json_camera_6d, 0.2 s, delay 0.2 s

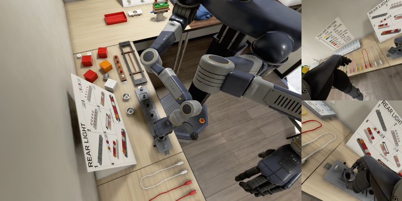R 55 178 762, -4 49 87, -93 29 -21, 22, tips 15 22 124, 16 73 125, 6 45 63, -10 42 56, -22 42 51. L 312 207 465, -4 49 87, 79 -52 33, 96, tips 15 12 123, 21 -106 124, 4 -106 125, -13 -107 122, -28 -104 102. Base. Camera 792, 4 -49 -87
{"right": {"position": [0.055, 0.178, 0.762], "rotation": [0.354, 0.824, -0.443, -0.934, 0.291, -0.206], "gripper": 0.022, "thumb": [0.015, 0.022, 0.124], "index": [0.016, 0.073, 0.125], "middle": [0.006, 0.045, 0.063], "ring": [-0.010, 0.042, 0.056], "little": [-0.022, 0.042, 0.051]}, "left": {"position": [0.312, 0.207, 0.465], "rotation": [-0.612, -0.701, 0.365, 0.790, -0.519, 0.327], "gripper": 0.096, "thumb": [0.015, 0.012, 0.123], "index": [0.021, -0.106, 0.124], "middle": [0.004, -0.106, 0.125], "ring": [-0.013, -0.107, 0.122], "little": [-0.028, -0.104, 0.102]}, "base": [0.000, 0.000, 0.000]}

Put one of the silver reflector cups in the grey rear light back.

{"right": {"position": [0.055, 0.180, 0.765], "rotation": [0.355, 0.823, -0.443, -0.934, 0.292, -0.206], "gripper": 0.007, "thumb": [0.015, 0.036, 0.122], "index": [0.017, 0.059, 0.122], "middle": [0.006, 0.045, 0.063], "ring": [-0.010, 0.042, 0.057], "little": [-0.021, 0.041, 0.052]}, "left": {"position": [0.312, 0.208, 0.465], "rotation": [-0.612, -0.700, 0.367, 0.790, -0.519, 0.327], "gripper": 0.096, "thumb": [0.015, 0.012, 0.123], "index": [0.021, -0.106, 0.124], "middle": [0.004, -0.106, 0.125], "ring": [-0.013, -0.107, 0.122], "little": [-0.028, -0.104, 0.102]}, "base": [0.000, 0.000, 0.000]}
